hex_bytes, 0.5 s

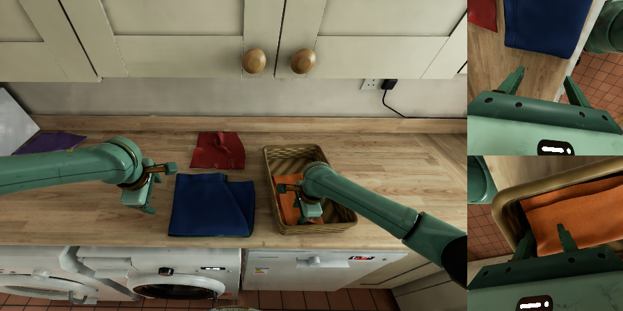R 223 613 322, 0 100 6, -4 -6 100, 47. L -225 473 304, 0 97 25, 0 25 -97, 80. Base. Head 0 46. Camera 1590, 0 72 70, 100 0 0

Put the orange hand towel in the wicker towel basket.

7E094770B8AA8098017A380080080080080080046B800800800800800
